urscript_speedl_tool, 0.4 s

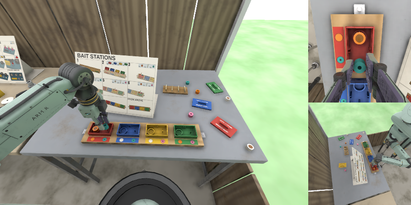R -227 449 307, 0 100 0, 4 0 100, 23. Base. Camera 524, 0 72 70, 100 0 0

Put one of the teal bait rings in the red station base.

speedl(in_tool([-0.004, -0.002, 0.010, 0.00, 0.00, -0.01]), a=5)
rq_move(215)
set_base([0.000, 0.000, 0.000])
